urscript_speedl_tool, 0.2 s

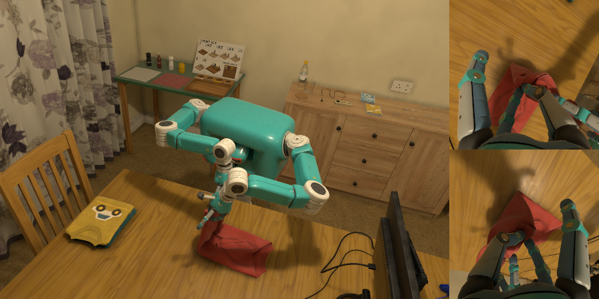R 67 867 931, 10 98 -15, 81 -17 -56, 1, tips 0 -7 123, 76 0 122, 0 8 123, -76 0 122. L 13 858 813, -36 92 12, -75 -37 55, 0, tips 0 4 125, 75 0 122, 0 -9 126, -76 0 122. Base. Camera 1056, 4 56 83, 100 -7 0

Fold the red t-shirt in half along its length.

speedl(in_tool([-0.017, -0.051, -0.010, 0.01, -0.03, 0.19]), a=5) # right
rq_move(255) # right
set_thumb([0.000, 0.000, 0.000]) # right
set_index([0.000, 0.000, 0.000]) # right
set_middle([0.000, 0.000, 0.000]) # right
set_ring([0.000, 0.000, 0.000]) # right
speedl(in_tool([0.023, 0.072, 0.029, -0.02, -0.09, 0.18]), a=5) # left
rq_move(254) # left
set_thumb([0.000, 0.000, 0.000]) # left
set_index([0.000, 0.000, 0.000]) # left
set_middle([0.000, 0.000, 0.000]) # left
set_ring([0.000, 0.000, 0.000]) # left
set_base([0.007, -0.010, 0.18])
